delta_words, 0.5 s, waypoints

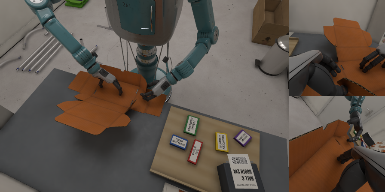R -200 725 498, -4 99 -14, 94 -1 -35, 96, tips 15 -11 122, 21 106 124, 4 107 125. L -16 701 467, -72 64 27, 35 0 94, 36, tips 15 -21 124, 21 -72 125, 4 -71 125. Base. Camera 1499, -2 85 53, 100 3 0

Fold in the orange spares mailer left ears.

R down 13 away 4 tipaway 1 close 8t504503501i500500501m501498502 L left 54 up 11 away 8 ccw 2 close 1t501498500i500500500m500500500 B500500500
